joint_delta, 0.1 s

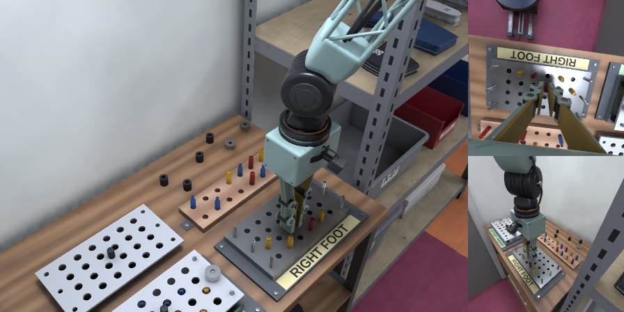R joints -39 50 104 0 26 28, 634 483 909, 0 0 -100, -20 98 0, 10. Torso joints 238. Base. Camera 153 950 1688, 61 -41 -68, -54 -84 1

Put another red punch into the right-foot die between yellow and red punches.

R500501500500500500515 B500500500
